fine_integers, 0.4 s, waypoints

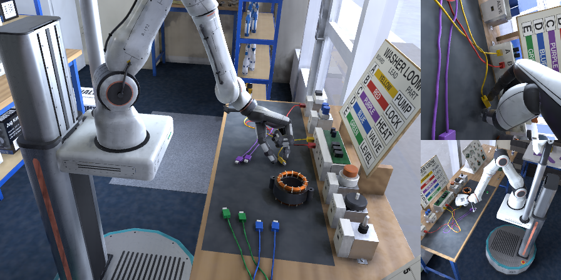R 568 135 878, 29 -49 -82, 89 45 5, 8, tips 21 47 176, 22 91 178, 9 62 105, -14 57 94, -30 55 84. Base. Camera 434 -894 1555, -9 85 -52, 99 12 3
56786,13495,87783,13667,21884,-3680,824,2142,4726,17635,2175,9122,17839,899,6240,10529,-1380,5725,9350,-3015,5549,8429,0,0,0

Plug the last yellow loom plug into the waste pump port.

57208,13756,87298,13678,21898,-3709,685,2194,4795,17688,2168,8686,17849,884,6214,10470,-1388,5727,9294,-2965,5537,8405,1,8,2
